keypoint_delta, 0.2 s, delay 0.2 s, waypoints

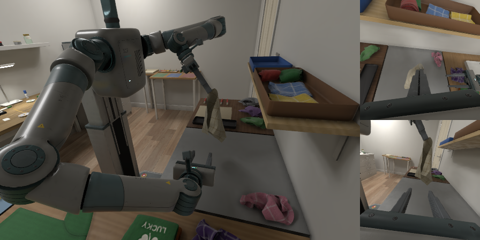R 62 441 539, 27 26 93, 96 0 -28, 56. L 120 249 766, 53 79 -32, -17 -27 -95, 2. Camera 1377, -2 46 89, 100 5 0

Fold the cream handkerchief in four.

R500498500505504497497503500 L489506494523490516521486508
